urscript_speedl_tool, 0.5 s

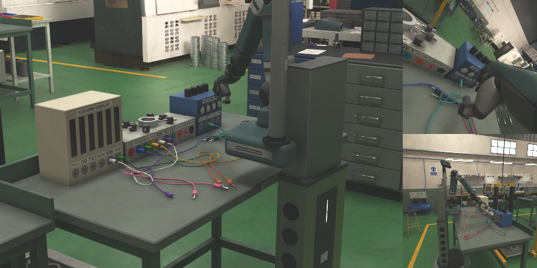R 81 595 2470, 1 99 14, -49 -12 86, 17, tips 17 24 106, 17 70 108, 6 43 74. Base. Camera 767, 0 28 96, 100 0 0

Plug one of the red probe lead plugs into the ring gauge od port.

speedl(in_tool([-0.144, -0.004, 0.048, 0.02, -0.19, 0.14]), a=5)
rq_move(209)
set_thumb([0.000, 0.000, 0.000])
set_index([0.000, 0.000, 0.000])
set_middle([0.000, 0.000, 0.000])
set_base([0.000, 0.000, 0.002])
